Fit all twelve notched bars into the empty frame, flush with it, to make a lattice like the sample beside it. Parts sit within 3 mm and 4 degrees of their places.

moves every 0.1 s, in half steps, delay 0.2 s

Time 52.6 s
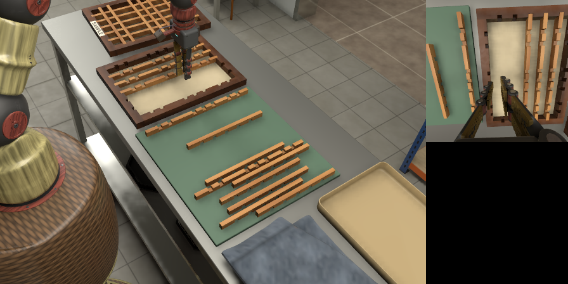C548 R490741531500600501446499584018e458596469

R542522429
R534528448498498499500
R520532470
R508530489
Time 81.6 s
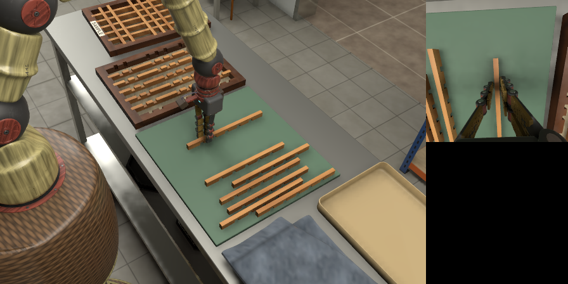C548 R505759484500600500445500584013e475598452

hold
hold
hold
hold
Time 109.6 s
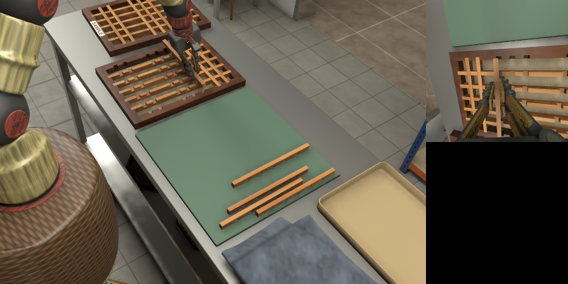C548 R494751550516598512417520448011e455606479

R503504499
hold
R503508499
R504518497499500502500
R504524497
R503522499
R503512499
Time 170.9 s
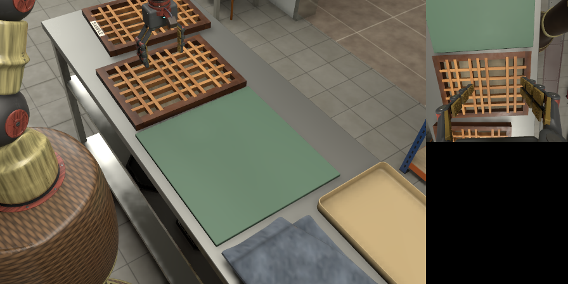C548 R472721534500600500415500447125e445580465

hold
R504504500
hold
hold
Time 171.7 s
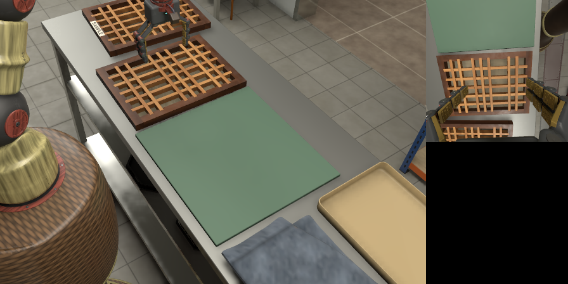C548 R472721534500600500415500447132e445580465

hold
hold
hold
hold
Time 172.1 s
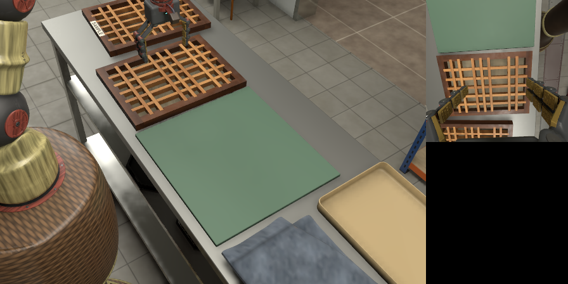C548 R472721534500600500415500447132e445580465

done
